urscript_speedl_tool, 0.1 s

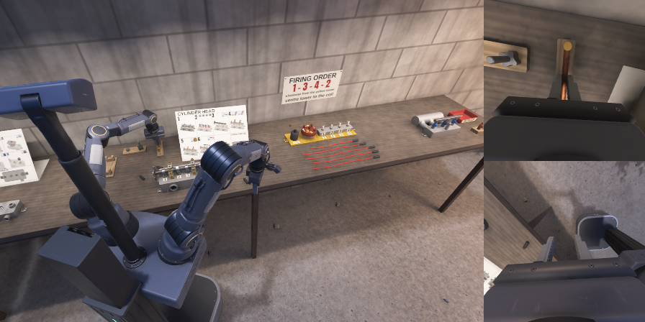R 51 852 746, 0 100 0, -27 0 -96, 40. L -548 974 1237, -6 98 20, 96 0 28, 11. Base. Camera 1037, -1 68 73, 100 2 0

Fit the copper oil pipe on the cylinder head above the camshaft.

speedl(in_tool([0.000, 0.000, 0.000, 0.00, 0.00, 0.00]), a=5) # right
rq_move(163) # right
speedl(in_tool([0.008, 0.002, -0.034, 0.00, 0.00, 0.00]), a=5) # left
rq_move(255) # left
set_base([0.000, 0.000, 0.00])
